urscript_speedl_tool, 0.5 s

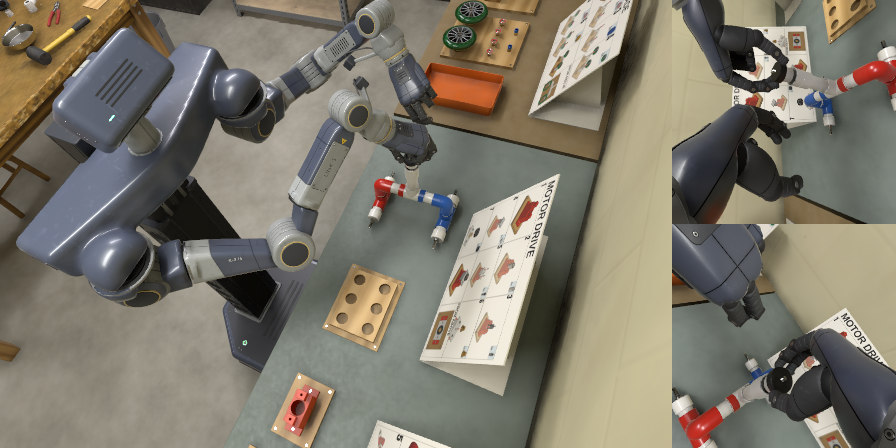R 38 818 614, 1 100 3, 100 -1 8, 27, tips 15 26 124, 24 68 125, 5 68 125, -10 42 56, -22 41 51. L 77 816 752, 46 88 7, -10 -2 99, 51, tips 15 -14 125, 24 -80 125, 7 -80 126, -10 -40 66, -21 -39 60. Base. Camera 1072, -14 87 48, 99 16 0

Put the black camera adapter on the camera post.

speedl(in_tool([-0.001, 0.000, 0.026, 0.00, 0.00, 0.00]), a=5) # right
rq_move(222) # right
set_thumb([0.000, 0.000, 0.000]) # right
set_index([-0.002, -0.003, -0.001]) # right
set_middle([0.002, -0.001, 0.002]) # right
set_ring([0.000, 0.000, 0.000]) # right
set_little([0.000, 0.000, 0.000]) # right
speedl(in_tool([0.000, 0.000, 0.000, 0.00, 0.00, 0.00]), a=5) # left
rq_move(119) # left
set_thumb([0.000, 0.000, 0.000]) # left
set_index([0.000, 0.000, 0.000]) # left
set_middle([0.000, 0.000, 0.000]) # left
set_ring([0.000, 0.000, 0.000]) # left
set_little([0.000, 0.000, 0.000]) # left
set_base([0.000, 0.000, 0.000])
